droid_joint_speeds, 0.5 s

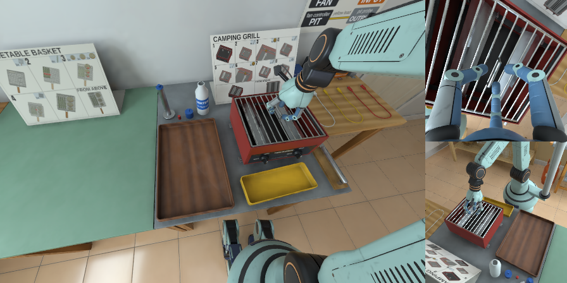R joints 6 -3 112 7 44 74, 439 -32 171, 28 3 -96, 9 -100 0, 35, tips 0 -26 147, 22 13 147, -22 13 147. Torso joints 191. Base. Head 0 57. Camera 47 210 576, 54 0 -84, 0 -100 0

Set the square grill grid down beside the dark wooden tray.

[0.00, 0.01, 0.01, 0.00, -0.02, 0.00, 0.83, 0.000, 0.012, 0.000, -0.010, -0.007, 0.000, 0.010, -0.005, 0.000, 0.000, 0.000, 0.000, 0.000, 0.00, 0.00]
